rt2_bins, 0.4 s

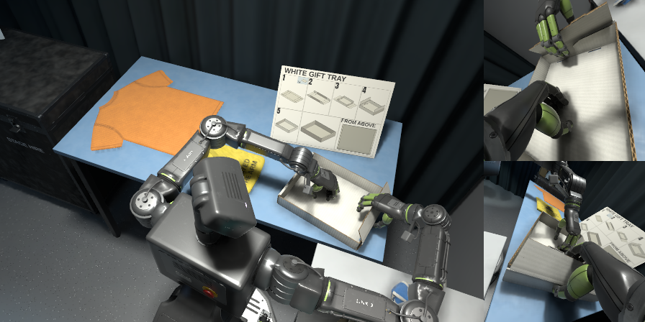R 414 -363 860, 3 29 -96, 32 90 29, 55, tips 15 12 125, 21 82 126, 4 82 125, -12 83 122, -28 85 109. L 443 -198 817, 1 1 -100, -46 89 0, 33, tips 11 -22 124, 21 -69 125, 4 -70 125, -12 -72 121, -28 -74 110. Base. Camera -324 -269 1892, 56 29 -78, 48 -88 1

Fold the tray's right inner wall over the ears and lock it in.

0 129 130 128 129 129 130 147 128 127 127 128 128 128 128 128 128 128 128 128 128 128 128 128 128 128 128 128 128 209 128 128 128 128 128 128 128 128 128 128 128 128 128 128 128 128 128 128
